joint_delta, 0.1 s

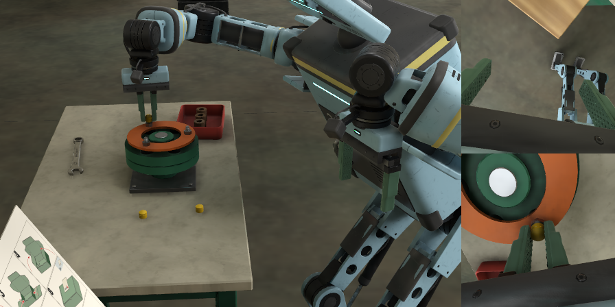R joints 131 56 -89 101 99 -99 -26, 507 -311 145, 0 0 -100, 95 -30 0, 17. L joints 154 77 -90 118 -66 116 -134, 362 393 250, 0 0 -100, 0 -100 0, 110. Torso joints 375. Base. Camera 993 1224 817, -38 -82 -44, -90 43 -2

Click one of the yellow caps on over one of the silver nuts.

R492501498502494507499483 L500499500499500500500500 B500500500
